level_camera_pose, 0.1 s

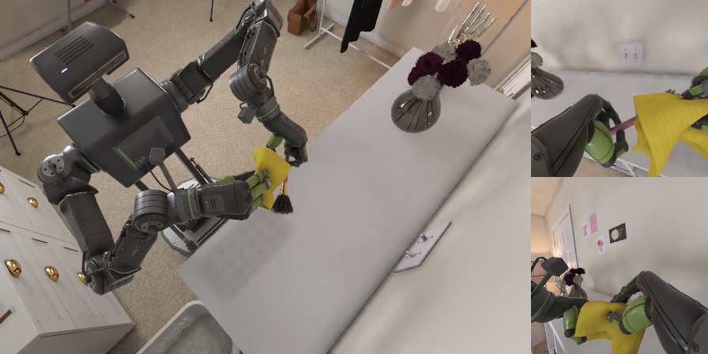R -23 515 243, 65 50 57, 75 -53 -39, 7, tips 20 27 125, 24 49 125, 8 49 125, -10 43 56, -22 42 51. L 34 613 319, -8 90 -44, -98 0 17, 1, tips 18 -34 106, 19 -56 107, 6 -45 62, -10 -43 56, -22 -41 51. Camera 723, -3 90 43, 100 3 0
R494629311565550557575447461007t500500500i500500500m500500500r500500500l500500500 L508653330492590456402500517001t500500500i500500500m500500500r500500500l500500500

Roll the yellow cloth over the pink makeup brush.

R499633310559555559580456460000t498532489i494484492m496487493 L509653330492590456401500517000t503487494i504515489l501501501
